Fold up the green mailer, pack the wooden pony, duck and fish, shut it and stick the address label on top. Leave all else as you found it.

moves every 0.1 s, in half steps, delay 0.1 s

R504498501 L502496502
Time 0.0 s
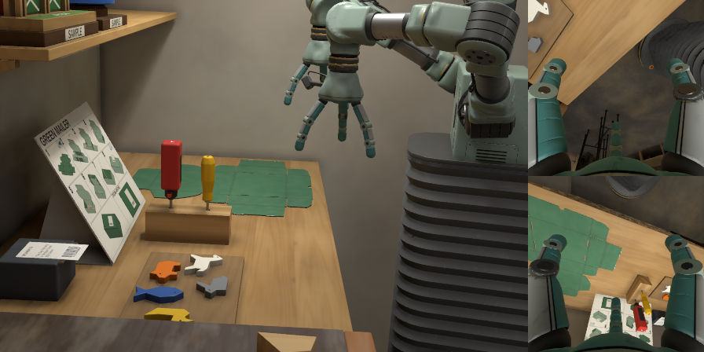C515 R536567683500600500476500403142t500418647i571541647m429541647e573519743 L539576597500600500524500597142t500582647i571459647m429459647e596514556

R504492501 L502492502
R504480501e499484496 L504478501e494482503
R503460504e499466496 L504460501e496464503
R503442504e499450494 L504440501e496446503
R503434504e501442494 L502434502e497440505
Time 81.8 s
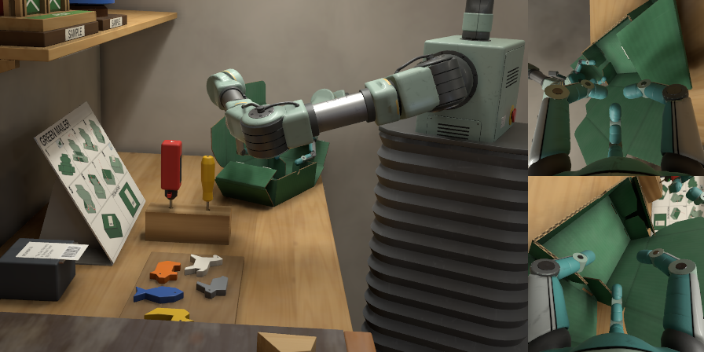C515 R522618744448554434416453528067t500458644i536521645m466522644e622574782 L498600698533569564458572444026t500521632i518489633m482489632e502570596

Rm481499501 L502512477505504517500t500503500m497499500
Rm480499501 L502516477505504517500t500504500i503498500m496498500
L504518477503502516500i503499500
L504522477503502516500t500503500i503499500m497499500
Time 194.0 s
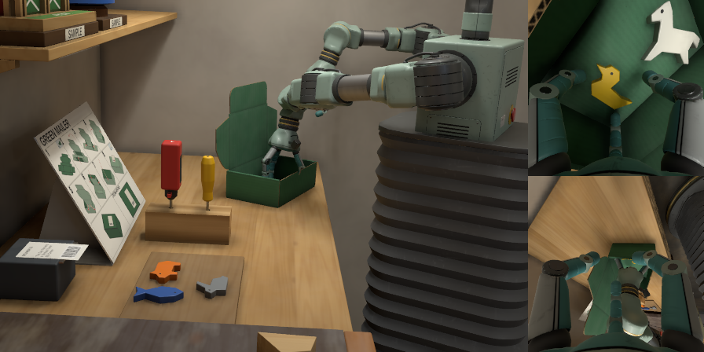C515 R538589777465592484543500410054t500465647i530517647m470517646e629536789 L515635734483597482433475430091t500550647i547472647m453472646e537560677

Li502499500m496498501
L502506491498500500500i500499500m498499500
Li499500500m500500501
Li498501501m502500501
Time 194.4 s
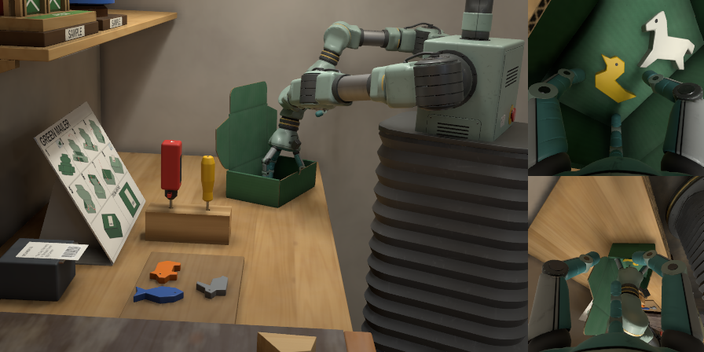C515 R538589777465592484543500410054t500465647i530517647m470517646e629536789 L515636734482597482433475430093t500550647i548472646m450472646e537560677

L502504491i497501501m503501501
L502490491m504501501
L502472491i496501500m505502500
L500444492i496502500m506502500
L501416494i498501500
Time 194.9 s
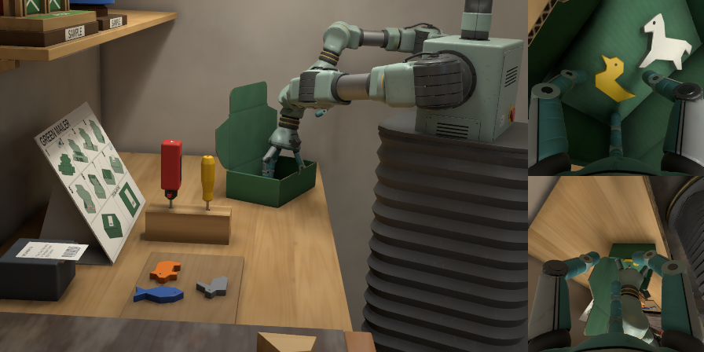C515 R538589777465592484543500410054t500465647i530517647m470517646e629536789 L515634734483597481433474430088t500550647i545473647m454473647e536560677

L503398493i499501500m502501500
L504394491
L498416460498498500500
L490448414496496499500
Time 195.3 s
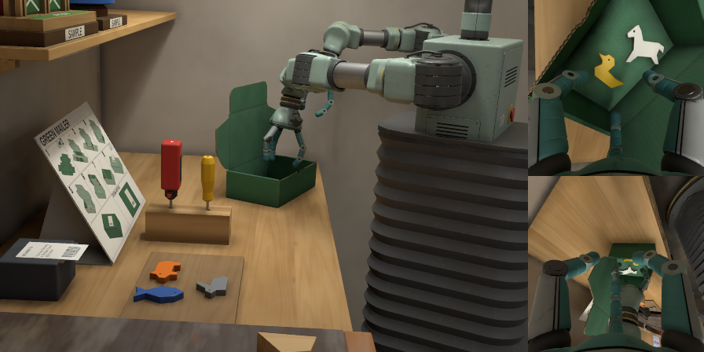C515 R538589777465592484543500410054t500465647i530517647m470517646e630536789 L515618734482597481433474430086t500550647i544474647m456474647e532549675

L482474373492496500500
L479486349492496500500
L481488339492494500500
L482490334492494500500e423488374
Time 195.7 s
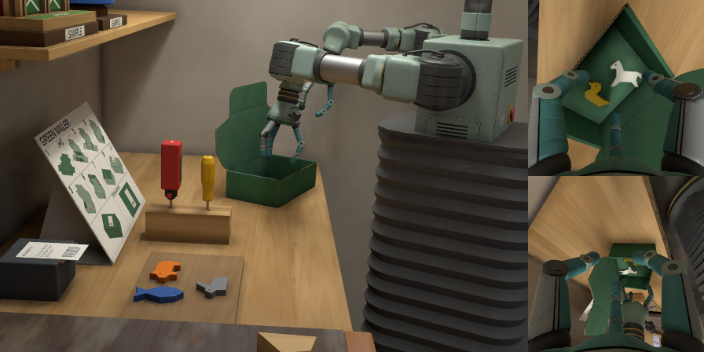C515 R538589777465592484543500410054t500465647i530517647m470517646e630536789 L512613714482596477435471430086t500550647i544474647m456474647e517542660

L484490336492494500500e432492371
Re494504499 L484490336492496500500
L484490336492494500500
L483494336492494502500
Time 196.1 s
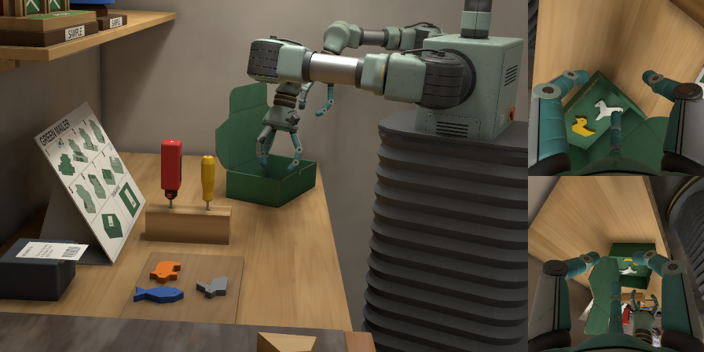C515 R538589777465592484543500410054t500465647i530517647m470517646e630536789 L509611686483595473437468429086t500550647i544474647m456474647e504539638

L481492337
L479490339494496501500
L477492337494496501500
L475490340494494501500m501501500
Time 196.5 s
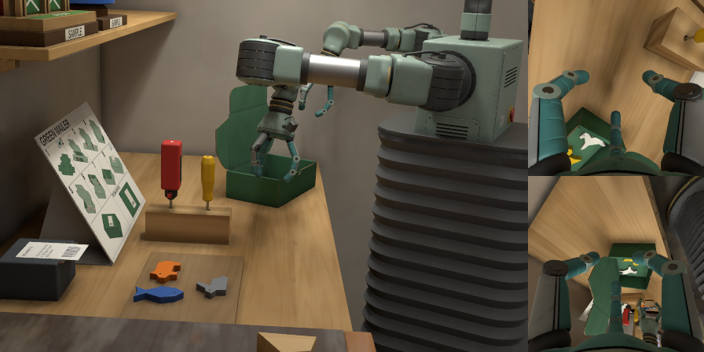C515 R538589777465592484543500410054t500465647i530517647m470517646e630536789 L505610659483594470439466428086t500550647i544474647m456474647e499538613

L471490339494494503500t500497499i496502499m504503499
L465490342494494503500t500499500i499500500m500501500
L461492342494496503500
L458492345494496503500t500501500
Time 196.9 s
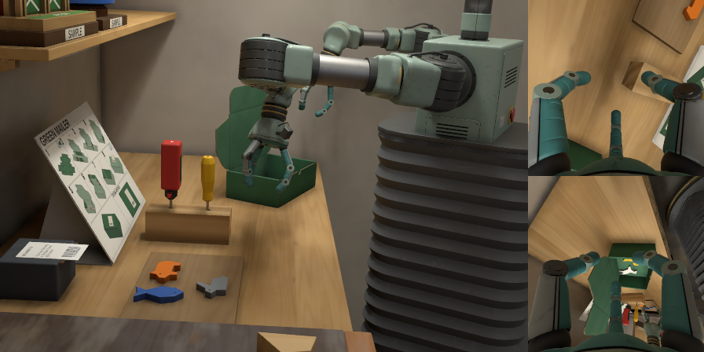C515 R538589777465592484543500410054t500465647i530517647m470517646e630537789 L499609631482593466442463428082t500549647i542475647m458476647e500535587

L454490346494494503500i501500500e553488363
L448490347494494503500e560488376
L442490350495494505500e563498386
L439490351495494505500m501500500
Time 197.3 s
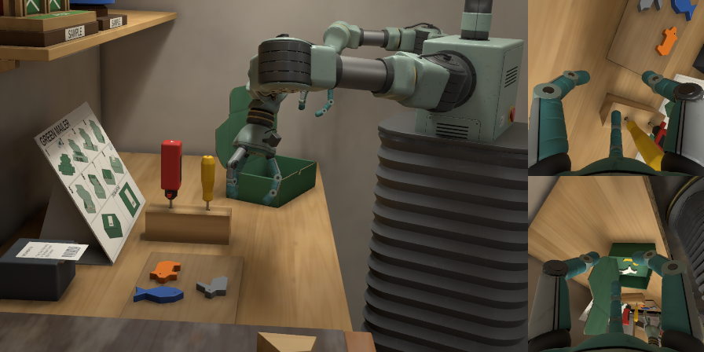C515 R538589777465592484543500410054t500465647i530517647m470517646e630536789 L491608605482591464445460427084t500550646i543475647m457475647e509533563

L433490354495494507500
L429492355495494507500i499500500
L427492357493494507500
L424494360493494507500
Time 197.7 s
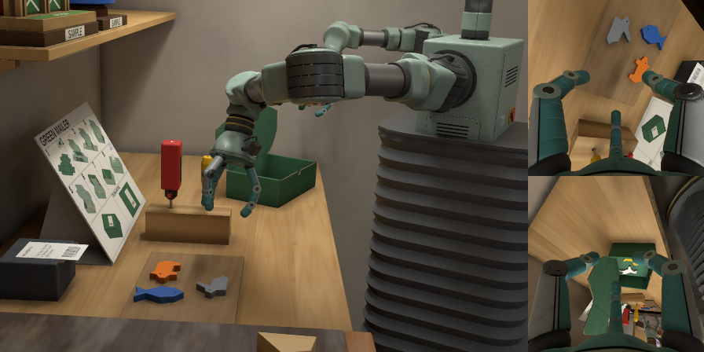C515 R538589777465592484543500410054t500465647i530517647m470517646e630536789 L479607580480590461449457426084t500550646i543475647m457475647e521535544

L424496362494492509500
L425498364496492511500
L431500377496492511500
L443504395496494511500
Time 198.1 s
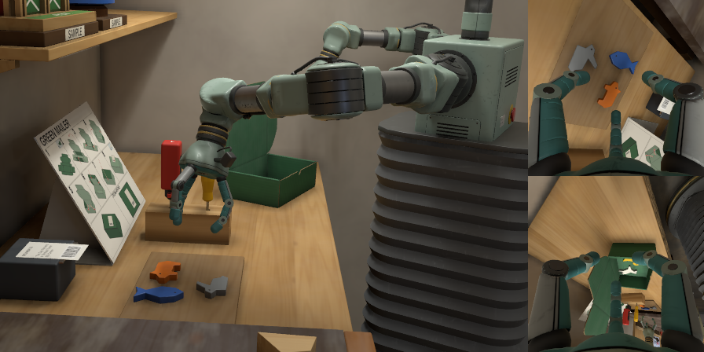C515 R538589777465592484543500410054t500465647i530517647m470517646e630536789 L465606557478588458454453425083t500550646i543475647m457475647e529539536

L462522430
L481548463
L494550489
L502532500
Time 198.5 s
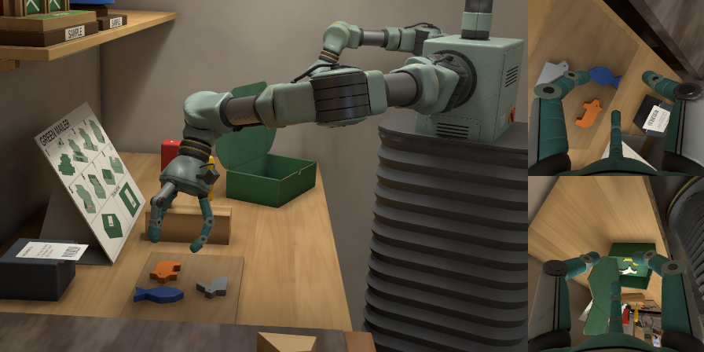C515 R538589777465592484543500410054t500465647i530517647m470517646e630536789 L458612545476587456458450425083t500550646i543475647m457475647e531542534

hold
hold
hold
hold
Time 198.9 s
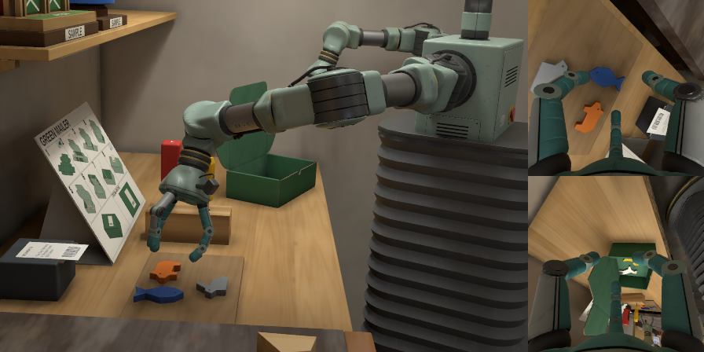C515 R538589777465592484543500410054t500465647i530517647m470517646e630536789 L458615545476586456458450425083t500550646i543475647m457475647e530542535

L495512485
L488528470
L484540458
L484542458
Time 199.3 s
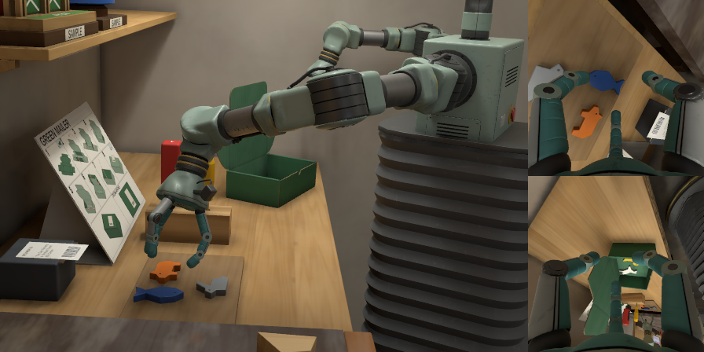C515 R538589777465592484543500410054t500465647i530517647m470517646e630536789 L457618542476586456458450425083t500550646i543475647m457475647e530543535

L490548469
L497552484
L501548496
L502538502t500499500i499501500
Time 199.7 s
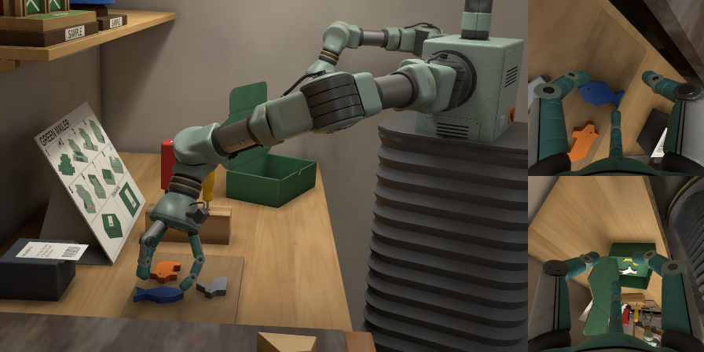C515 R538589777465592484543500410054t500465647i530517647m470517646e630536789 L455627537476586456458450425083t500550646i543475647m457475647e528545537

L504526501t500495500i495504499m506503499
L504518501t500497500i497502500m503502500
Lt500497500i496502500m504502500
L504502501t500495500i495503500m505503500
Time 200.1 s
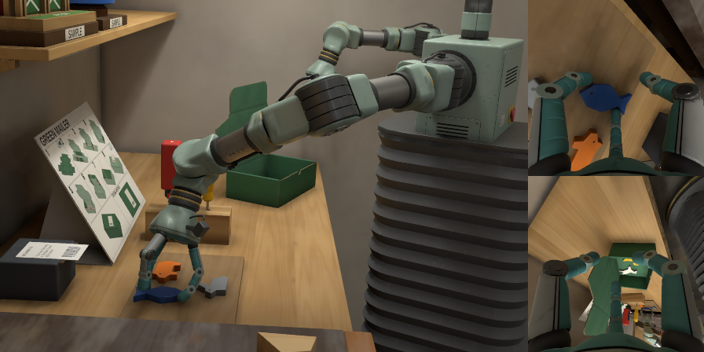C515 R538589777465592484543500410054t500465647i530517647m470517646e630536789 L455632537476586456458450425076t500546646i540477646m461477647e526546538

L505500503t500499500i498501500m502501500
Lt500495499i495503499m506503499
L503498504t500495499i494503499m506503499
L503498504i494503499m506503499
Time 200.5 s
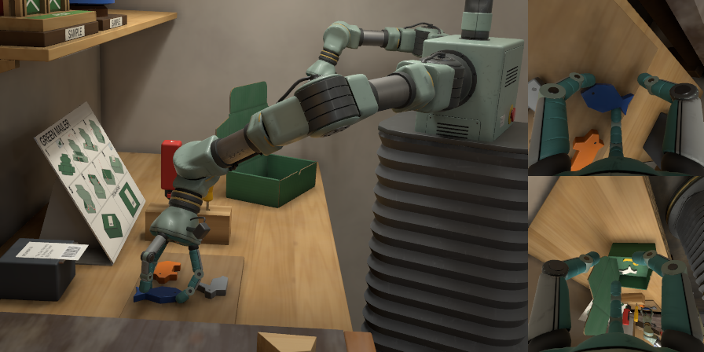C515 R538589777465592484543500410054t500465647i530517647m470517646e630536789 L455633538476586456458450425066t500542646i535480646m465480646e526546539

Lt500496500
Lt500496500i495503499m505502499
Lm505502499
Lt500498500m505502499
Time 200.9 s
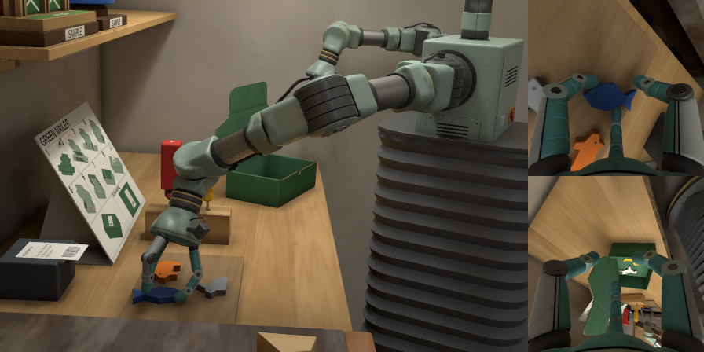C515 R538589777465592484543500410054t500465647i530517647m470517646e630536789 L455633538476586456458450425058t500536646i532482646m468482646e526546539

hold
Lt500499500
hold
hold
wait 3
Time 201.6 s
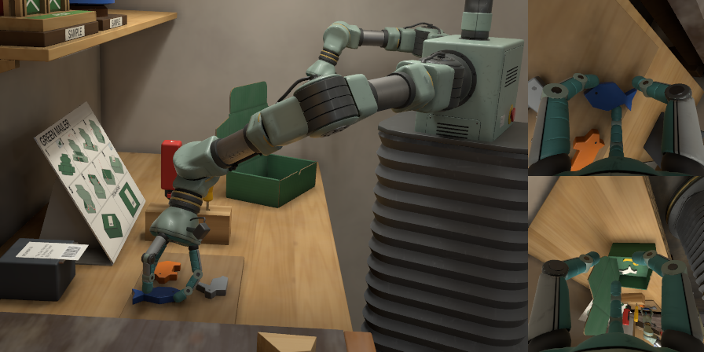C515 R538589777465592484543500410054t500465647i530517647m470517646e630536789 L455633538476586456458450425056t500535646i532483646m468483646e526546539

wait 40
L504490501
L504482501
L504468501
L502458502
L502450500
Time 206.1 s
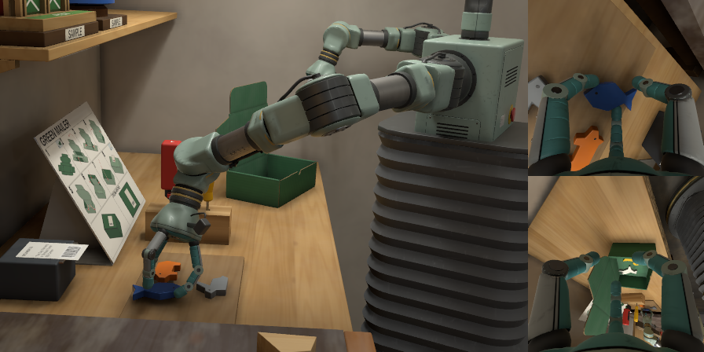C515 R538589777465592484543500410054t500465647i530517647m470517646e630536789 L455630538476586456458450425056t500535646i532483646m468483646e526546538

L502450500
L504464499
hold
hold
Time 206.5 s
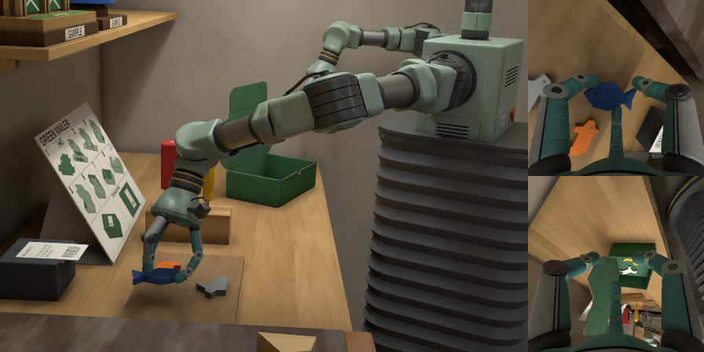C515 R538589777465592484543500410054t500465647i530517647m470517646e630536789 L455623538476586456458450425056t500535646i532483646m468483646e529544536

L502494502
hold
L502496502
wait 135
L522492528500504498500
L542488561499508496500
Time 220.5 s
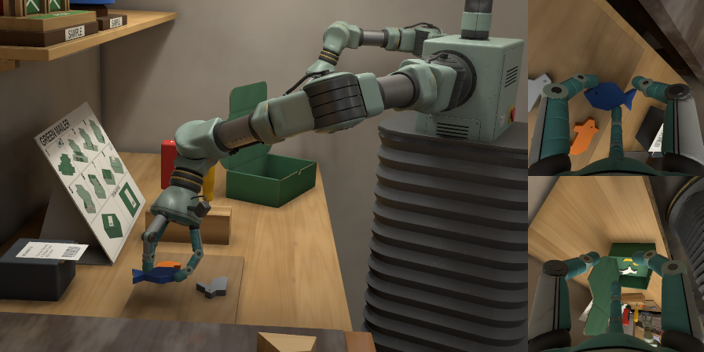C515 R538589777465592484543500410054t500465647i530517647m470517646e630536789 L455623538476586456458450425056t500535646i532483646m468483646e529544536

L562482600500514492500
L575478624502518489500
L578476640502520489500
Re496500499 L577476644502520491500e465482531
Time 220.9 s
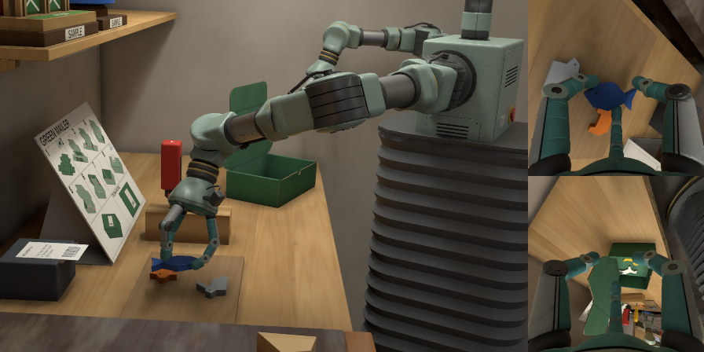C515 R538589777465592484543500410054t500465647i530517647m470517646e630536789 L464621552476587458451452428056t500535646i532483646m468483646e529544535

L575476646502520491500e454476546
L573476647502520491500e444474558
L571476647503520493500e438476569
L570476649503522493500e432476582
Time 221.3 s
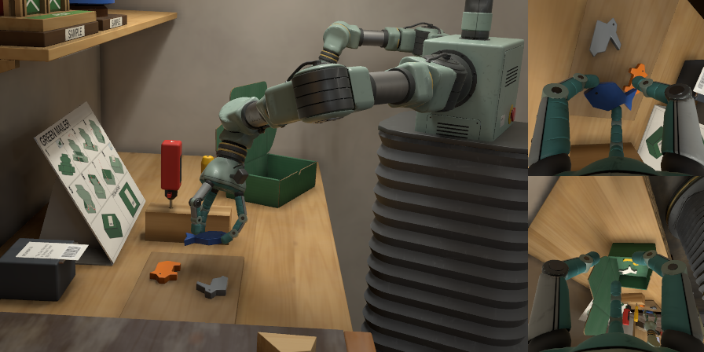C515 R538589777465592484543500410054t500465647i530517647m470517646e630536789 L476617577475589462440455434056t500535646i532483646m468483646e523541541

L568476650503522493500e428476602
L566478650503522493500
L562480651503522495500
L558480654505524495500
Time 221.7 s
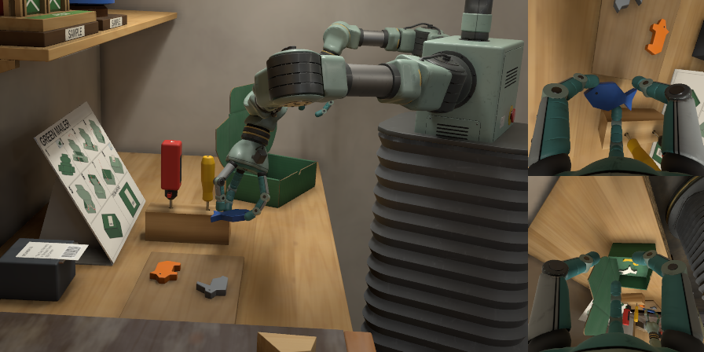C515 R538589777465592484543500410054t500465647i530517647m470517646e630537789 L487614603474590466431458442056t500535646i532483646m468483646e512537557

L554480654505526495500
L550482655505526495500
L547484656506526497500
L543486659506528499500
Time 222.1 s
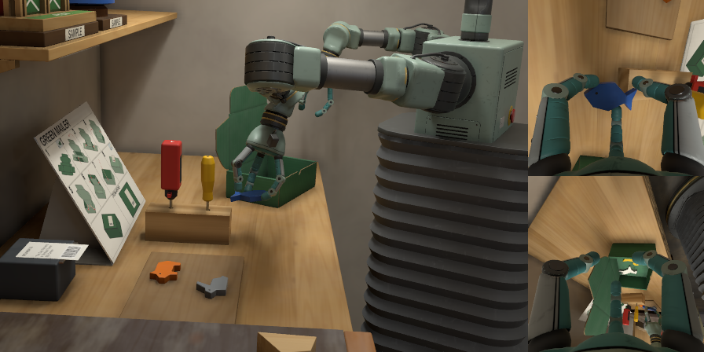C515 R538589777465592484543500410054t500465647i530517647m470517646e630537789 L497611629471592472422461451056t500535646i532483646m468483646e502535580

L537486660506530499500e485494652
L533488659504532499500e497490653
L527490660504534501500e506494646
L525492660504534501500
